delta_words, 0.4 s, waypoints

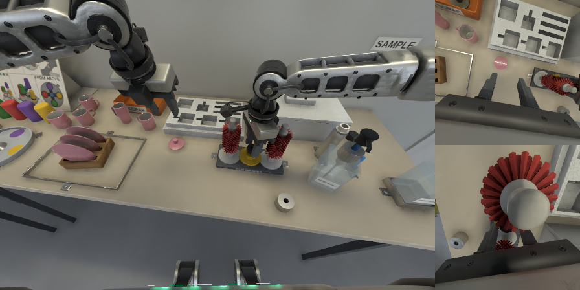R 105 363 299, 0 100 0, -20 0 98, 42. L -134 246 324, 7 95 30, 99 -3 -14, 44. Base. Head -1 50. Camera 432, 0 77 64, 100 0 0

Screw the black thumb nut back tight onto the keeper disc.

R right 1 down 1 ccw 26 close 19 L right 0 B500500500
